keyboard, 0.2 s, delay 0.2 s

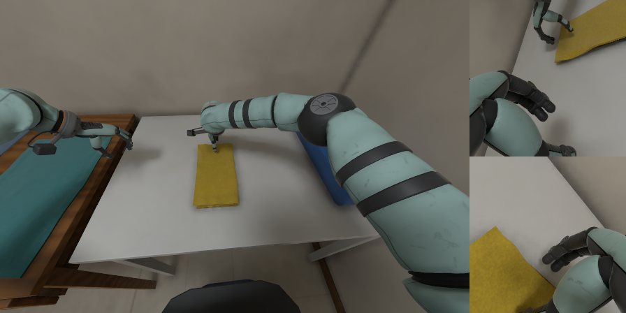R -72 456 459, 2 99 -10, -9 11 99, 57, tips 12 5 104, 18 74 106, 3 75 105. L -339 353 320, 0 100 0, -71 0 -71, 41, tips 12 -13 105, 18 -66 105, 4 -65 105. Base. Head -6 37. Camera 493, 2 76 65, 100 -2 0

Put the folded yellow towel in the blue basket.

R> f6 s2 x13 thumb 0 1 0 index 0 -2 0 middle 0 -2 0
